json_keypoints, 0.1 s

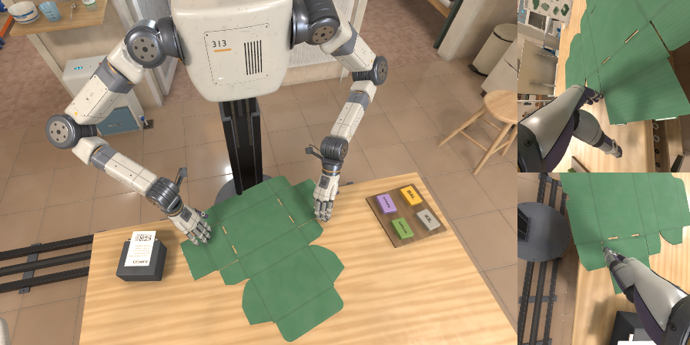R 330 -273 848, -24 -43 -87, 44 75 -50, 27, tips 55 104 74, 26 141 100, 5 151 105, -18 145 98, -39 121 88. L 355 245 821, 21 34 -92, -64 76 14, 96, tips 15 12 123, 21 -106 124, 4 -106 125, -13 -107 122, -28 -104 102. Base. Camera 804 -64 1762, -56 8 -82, 19 98 -4
{"right": {"points": [358.7, -220.5, 951.7, 319.4, -290.2, 859.3, 339.9, -255.0, 835.9], "thumb": [55.0, 104.0, 74.0], "index": [26.2, 141.4, 99.8], "middle": [4.6, 150.8, 105.4], "ring": [-17.6, 144.6, 97.6], "little": [-39.4, 121.2, 87.6]}, "left": {"points": [329.8, 203.8, 931.3, 318.0, 289.0, 829.5, 391.9, 201.1, 813.4], "thumb": [15.1, 12.1, 123.1], "index": [21.2, -106.0, 124.1], "middle": [4.0, -106.2, 125.3], "ring": [-12.5, -106.9, 121.5], "little": [-28.1, -104.4, 102.2]}, "base": [0.0, 0.0, 0.000]}

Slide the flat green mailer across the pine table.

{"right": {"points": [365.1, -220.0, 953.5, 324.3, -291.0, 862.7, 344.3, -256.7, 838.8], "thumb": [55.0, 104.1, 74.0], "index": [26.2, 142.4, 97.8], "middle": [5.6, 150.8, 103.4], "ring": [-17.6, 144.6, 97.5], "little": [-40.3, 123.0, 84.8]}, "left": {"points": [329.5, 203.3, 929.1, 316.7, 289.4, 828.2, 390.2, 201.5, 810.5], "index": [23.3, -104.7, 124.8]}}
